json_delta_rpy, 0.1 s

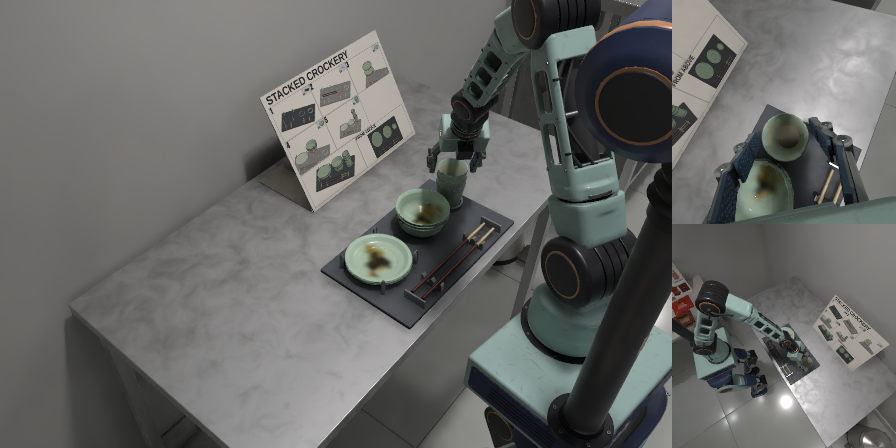R 492 -263 130, 32 -30 -90, -67 -74 1, 81. Base. Camera -212 692 1041, 55 -47 -69, -66 -75 -2

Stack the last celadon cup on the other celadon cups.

{"arm": {"position": {"x": 0.1, "y": 0.2, "z": 12.0}}}
